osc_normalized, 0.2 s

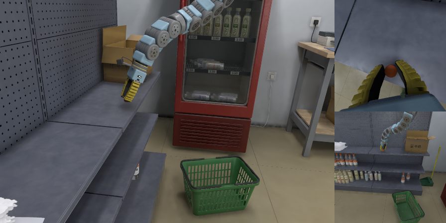R 577 -362 794, 30 -30 -90, -71 -71 0, 28. Base. Camera 1520 165 1168, -87 -31 -37, -35 94 4

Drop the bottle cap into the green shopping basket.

[0.000, -0.002, 0.097, 0.000, 0.000, 0.000, 0.46, 0.000, 0.000, 0.000]
